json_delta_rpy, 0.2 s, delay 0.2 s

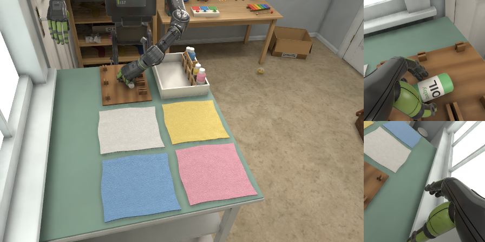R 500 -299 1062, 0 0 -100, 100 0 0, 96, tips 15 -12 123, 21 106 124, 4 106 125, -13 107 122, -28 104 102. L 525 -48 836, -41 -8 -91, -20 98 1, 57, tips 15 -11 124, 24 -83 126, 6 -83 126, -10 -40 66, -21 -39 60. Base. Camera 1691 -54 1682, -69 18 -70, 18 98 7

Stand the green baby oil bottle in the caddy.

{"left": {"position": {"x": -0.4, "y": -0.4, "z": -0.2}}}
